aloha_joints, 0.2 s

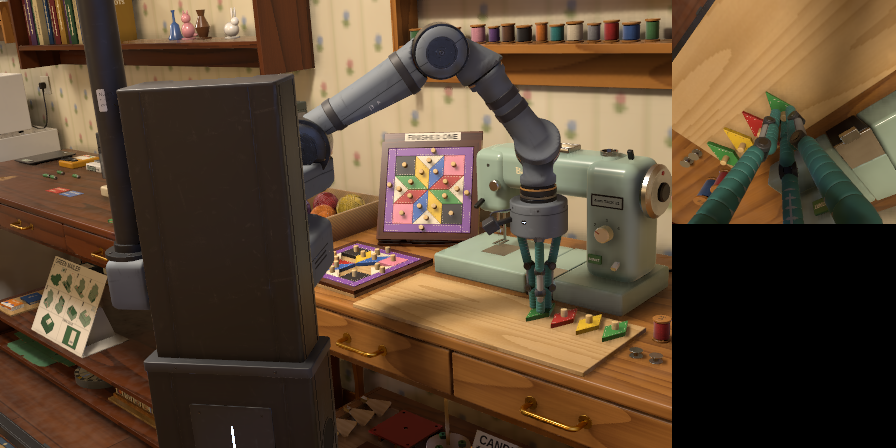R joints 11 68 53 93 -10 39 -60, 294 -434 792, 0 -1 -100, 48 87 0, 11. Torso joints 736. Base. Camera -1140 -461 1376, 93 26 -28, 25 -97 -8
[0.195, 1.183, 0.918, 1.626, -0.171, 0.686, -1.053, 0.08, 0.736, 0.000, 0.000, 0.000]

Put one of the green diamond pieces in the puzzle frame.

[0.196, 1.181, 0.878, 1.639, -0.180, 0.717, -1.061, 0.01, 0.736, 0.000, 0.000, 0.000]
